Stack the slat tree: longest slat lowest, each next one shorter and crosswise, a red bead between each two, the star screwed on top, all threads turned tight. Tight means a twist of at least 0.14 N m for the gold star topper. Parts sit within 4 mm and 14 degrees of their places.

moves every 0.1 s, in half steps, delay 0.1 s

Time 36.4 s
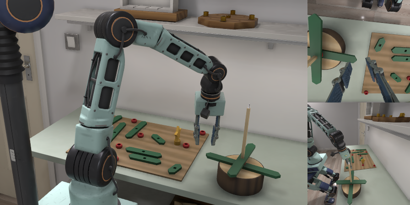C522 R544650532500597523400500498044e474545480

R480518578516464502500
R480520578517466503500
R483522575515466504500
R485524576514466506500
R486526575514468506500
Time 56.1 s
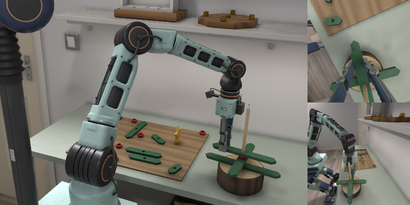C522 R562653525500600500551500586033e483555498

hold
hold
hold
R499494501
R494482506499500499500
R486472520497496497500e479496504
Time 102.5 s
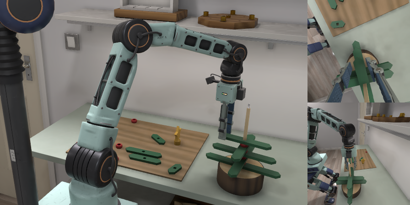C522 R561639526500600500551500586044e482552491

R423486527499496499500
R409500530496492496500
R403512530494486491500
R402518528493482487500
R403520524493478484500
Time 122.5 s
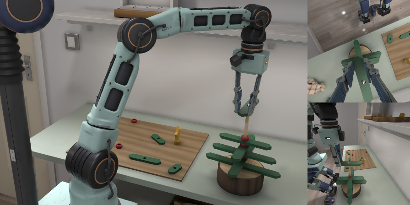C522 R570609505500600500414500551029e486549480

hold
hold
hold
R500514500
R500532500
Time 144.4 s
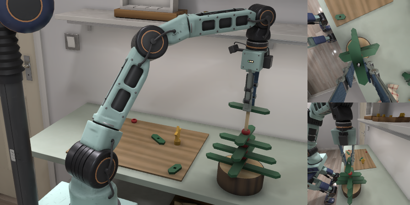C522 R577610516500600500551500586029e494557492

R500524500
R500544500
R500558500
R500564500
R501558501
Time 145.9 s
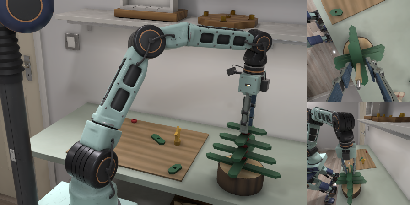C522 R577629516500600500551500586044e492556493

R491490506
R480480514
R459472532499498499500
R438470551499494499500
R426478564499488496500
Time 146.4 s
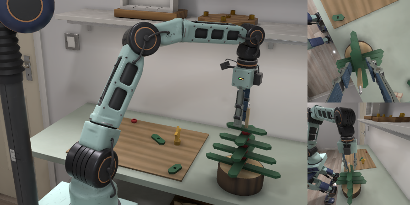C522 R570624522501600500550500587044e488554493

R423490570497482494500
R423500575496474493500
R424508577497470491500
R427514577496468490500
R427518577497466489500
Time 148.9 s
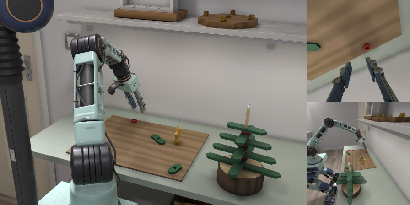C522 R480662629530588537422501562044e447569520

R478550538
R491536517
R499518504503500500500
hold
hold
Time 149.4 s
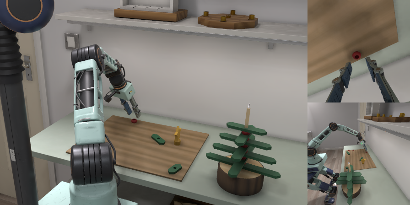C522 R476672636530587538421500561044e444579528

hold
R503512500
R504524501
R501534501
R501534501
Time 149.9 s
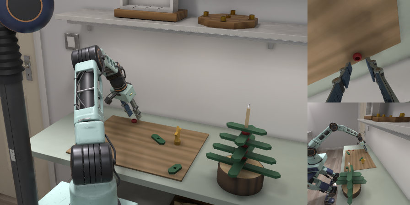C522 R476675636530587538421500561044e444580529

R500522500
R500510500
hold
hold
R500500500500500500474
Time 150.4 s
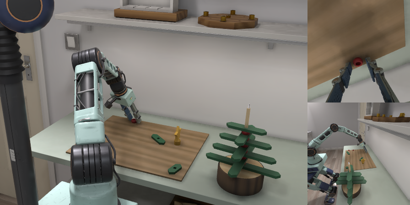C522 R476679636530587538421500561044e444582530

hold
hold
hold
hold
hold
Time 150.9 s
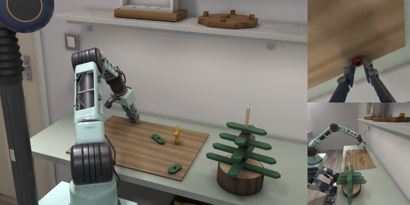C522 R476679636530587538421500561025e444582530

hold
R500500500500500500490
hold
hold
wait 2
R501484499
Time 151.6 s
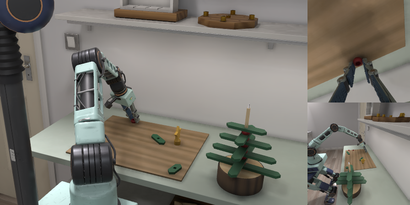C522 R476679636530587538421500561025e444582530

R504466496
R514440486
R526422475
R539414462
R550418451
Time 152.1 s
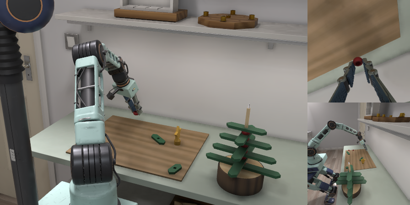C522 R482663631530587539421500561025e447571522

R559426446
R565432440
R565440437
R567442435
R569444433
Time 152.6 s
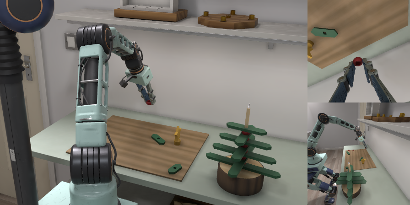C522 R497646616529587539421500561025e454559510

R567448432
R569450430
R569452430
R569454430
R568456429
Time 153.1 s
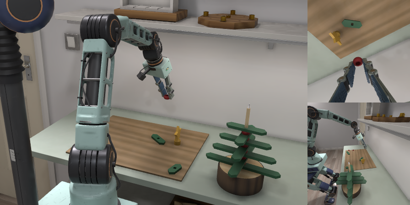C522 R515632597529587539421500561025e461549493

R570456426
R570456426
R568460426
R566460425
R568460423
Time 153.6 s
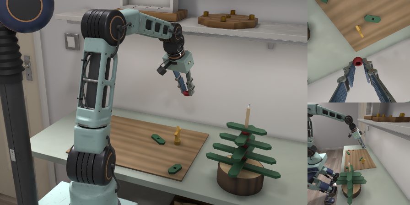C522 R534620576529587539421500561025e465543479

R569460422
R568462420
R565464420
R566464419
R565466418
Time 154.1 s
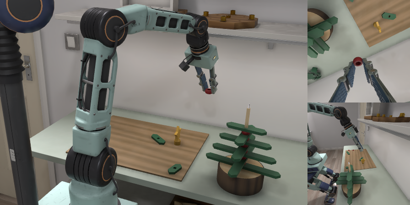C522 R554609552529588538421499561025e467541468

R563468416
R562470415
R561474413
R558478413
R552488416
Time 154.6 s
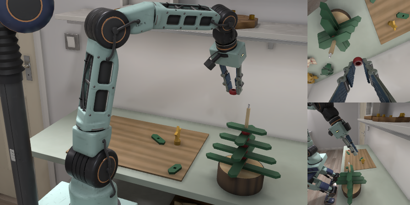C522 R570601528529588538421499561025e470541465

R545500426499500499500
R529510450
R515518475
R504514490
hold
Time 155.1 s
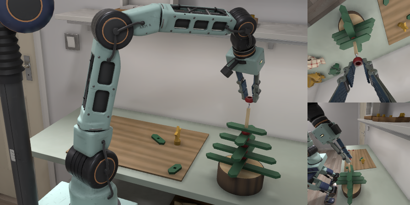C522 R577603516529588538421500561025e472541465

R500500500
hold
hold
R500508500
R500518500
R500524500
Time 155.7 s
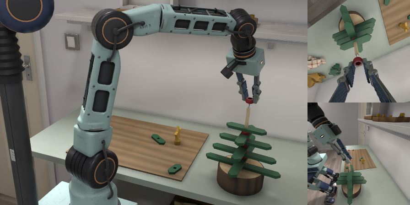C522 R577604516530588538421500561025e472541465

R500526500
R500536500
R500548500
R500564500
R500572500
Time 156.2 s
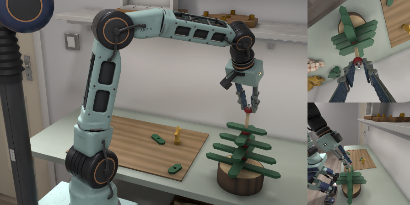C522 R577615516529588538421500561025e473542466

R500560500
R499536499
R499514499
R500504500
hold
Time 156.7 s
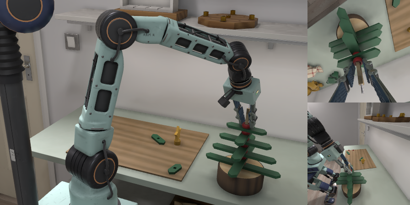C522 R577626516530588538421500561025e474542467

hold
R500500500500500500519
hold
hold
hold
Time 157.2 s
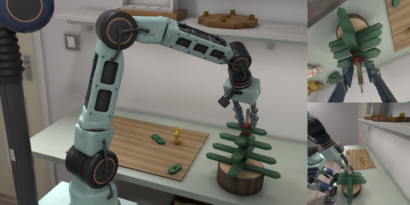C522 R577626516530588538421500561038e474542467

R499500499
R494496491
R485490481
R468486473500502500500
R451488472499506501500
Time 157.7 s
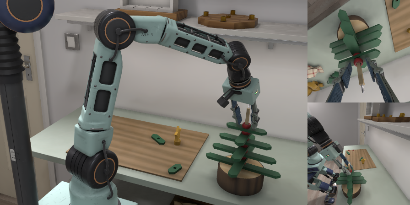C522 R575625514530588538421500561044e472542465

R438502491496510504500
R429518516493516507500
R423530538490522510500
R420536550489528511500
R420538555488530514500
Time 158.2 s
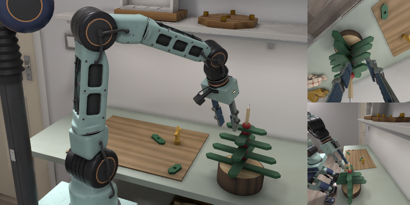C522 R558627515530590530429500570044e462540455

R419538557490532515500
R416538557490532515500
R416536557491532517500
R417534555493532515500
R413536554494532517500
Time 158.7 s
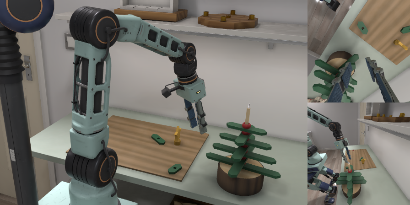C522 R534638532523597511455500589044e463540463

R412534552494532517500
R412532550495532518500
R409532550497532517500
R409530547498530518500
R406528544500528517500
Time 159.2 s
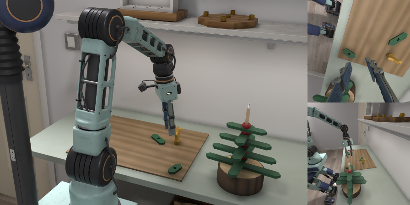C522 R509647546511599501484500599044e465542475

R407528542500524514500
R406526538500518511500
R405526537500512508500
R405526534501506504500
R402526531
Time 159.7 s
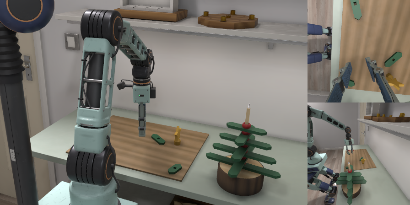C522 R483655557501600499502501600044e463545483

R402526525
R401526524
R401528518
R401530516
R408534509
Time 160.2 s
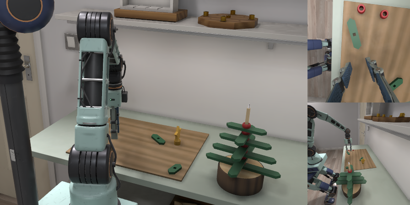C522 R456662564501600500502500600044e456547490

R415538504e469512525
R442538501e474512522
R470532501
R492520500
hold
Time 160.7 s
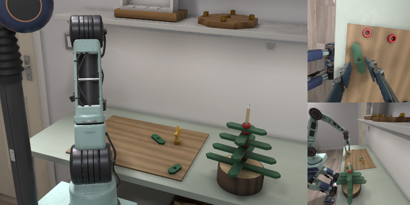C522 R441671565501600500502500600044e451550495

hold
hold
R501512501
R501526501
R501536501
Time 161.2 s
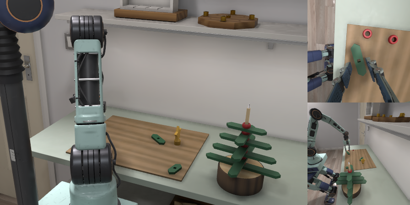C522 R440674565500600500502500600044e451551497

R500534500
R499524501
R500510500
R500502500
hold
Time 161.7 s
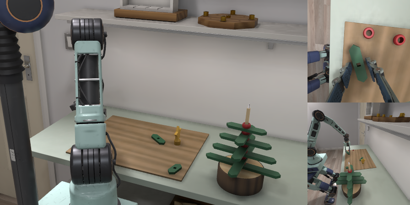C522 R440680566500600500502500600044e450552500

R500500500500500500476
hold
hold
hold
hold
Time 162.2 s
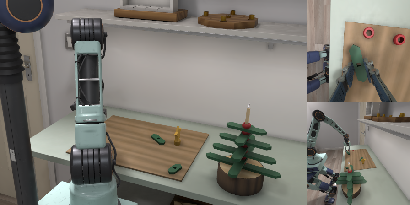C522 R440680566500600500502500600029e450552500

hold
hold
hold
R501486501
R506466500
R517438495
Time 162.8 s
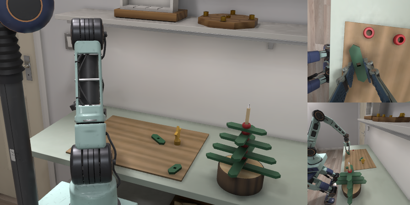C522 R441678566500600500502500600029e451551498

R533420488499498501500
R551414484499494501500
R564416480500488500500
R574422476499484499500
R581428474499480499500
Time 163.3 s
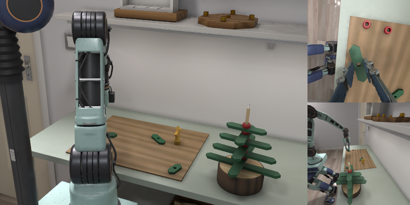C522 R453656561499600501496499600029e456544482

R584434474499476499500
R587440472499476499500
R590444472499476499500
R592444472499474499500
R594446470499474499500
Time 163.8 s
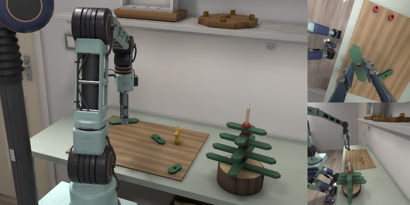C522 R477639554500600501474499596029e460541471

R592450469499476499500
R594454467499476499500
R597454467499474499500
R595454469499474499500
R597456467499474499500
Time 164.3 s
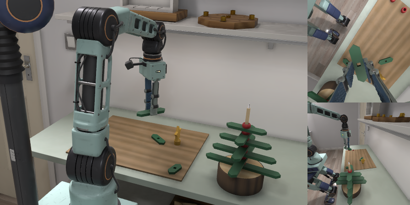C522 R502625544499600500451499587029e463541468

R598458466499474499500
R597458465499476499500
R595460466499476499500
R595462466500474500500
R598464466501474499500
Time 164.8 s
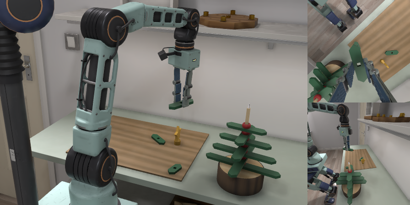C522 R528614535499600500432500573029e469542472

R600464465500474497500
R600466465499476499500
R600470465499478499500
R602474462501482499500
R601476463501486499500
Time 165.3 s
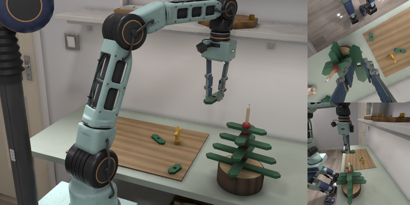C522 R553605526499600500418500558029e480546479

R594484465499492499500
R582496470499496499500
R558508480
R531516489
R510512496
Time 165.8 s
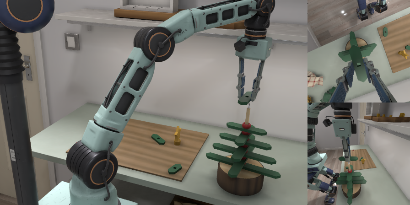C522 R576603517499600500414499551029e499555484

hold
hold
hold
hold
R500506500
R500514500
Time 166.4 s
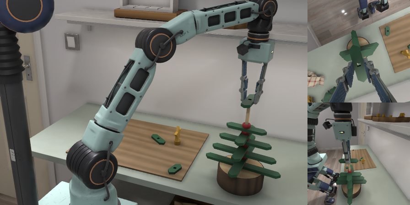C522 R577604516500600500414500551029e498555484

R499520501
R499524501
R500530500
R501536501
R501552501
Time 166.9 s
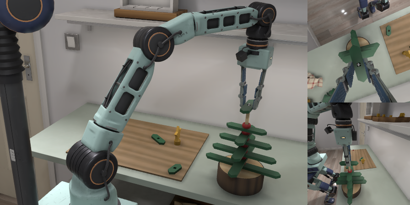C522 R577609516500600500414500552029e497554484

R500564500
R500554500
R500532500
R500512500
hold
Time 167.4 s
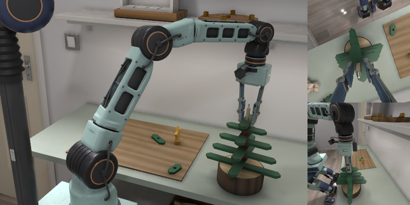C522 R577623516500600500414500551029e496554484

hold
R500500500500500500515
hold
hold
hold
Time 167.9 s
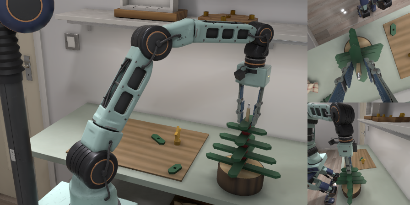C522 R577623517500600500414500551040e496554484

R496496496
R489488486
R476478476
R457470470
R437472481
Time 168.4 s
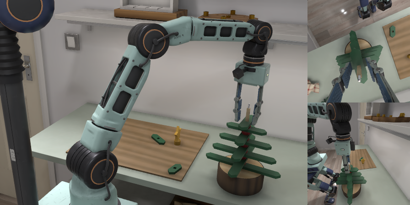C522 R574621514500600500414500551044e493551481

R422484506
R413498531500500500500
R413510548
R413516557503500500500
R418520562504500499500
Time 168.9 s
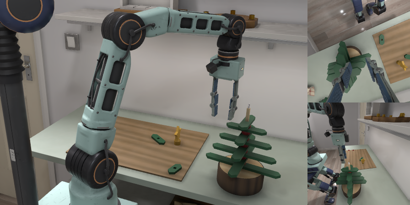C522 R553618517501600501414501551044e477544473

R417524564507502499500
R418526565509502497500
R421526565510502496500
R421526565511504495500
R420528564511504495500
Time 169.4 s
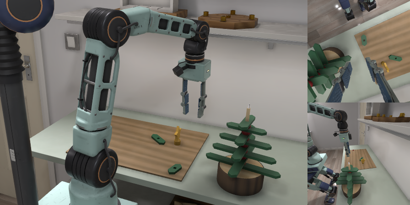C522 R529625537505600508415500553044e466541467

R420528561511502495500
R420530561510502496500
R418530562510502496500
R417530561511502495500
R419530557510502493500
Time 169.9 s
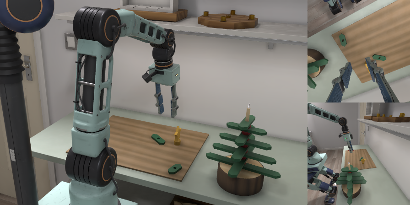C522 R509633553511598516417500555044e463541467

R417530555510502493500
R416532557510502496500
R416532554510502496500
R414532552511502495500
R413532551511502495500
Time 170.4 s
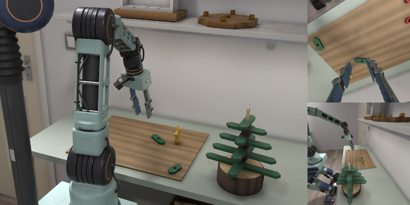C522 R487641568517596524418501557044e460541472

R413534548511504495500
R413534548510504493500
R410536545510502493500
R410536543510502496500
R413538540510502496500
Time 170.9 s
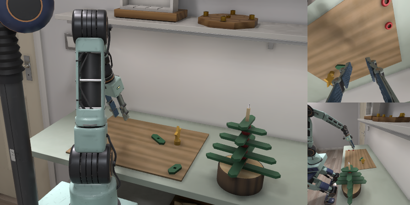C522 R463651582525591532420501559044e455544483

R410542537509502494500
R409544535507502496500
R416548528506500497500
R426554522504500499500
R445550515
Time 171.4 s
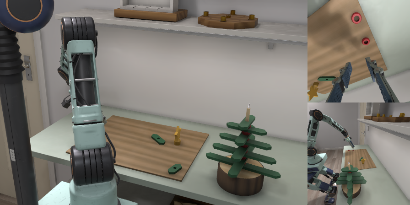C522 R437664593530588538421501561044e441554500

R469540508
R489524503
R497510500
hold
hold
